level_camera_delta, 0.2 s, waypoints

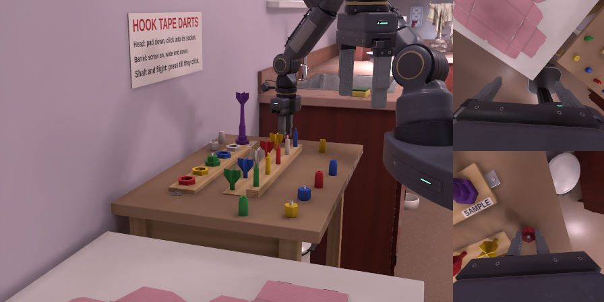R 188 389 1674, 0 100 0, 63 0 77, 25. L 207 127 816, 0 100 0, -18 0 98, 110. Camera 1266, 0 26 97, 100 0 0

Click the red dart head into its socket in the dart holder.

R486460480500498500475 L500500500500500500500
